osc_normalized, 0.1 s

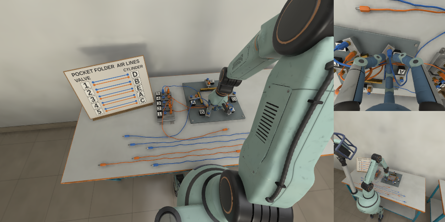R 399 -89 913, 0 0 -100, 33 94 1, 19, tips 0 -18 147, 15 9 147, -15 9 147. Base. Head -5 60. Camera 36 204 1551, 50 -4 -87, -9 -100 0

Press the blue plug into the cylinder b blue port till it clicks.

[0.000, 0.000, 0.088, 0.000, 0.000, 0.000, 0.51, 0.000, 0.000, 0.000, 0.000, 0.000, 0.000, 0.000, 0.000, 0.000, 0.000, 0.000, 0.000, 0.000, 0.000]
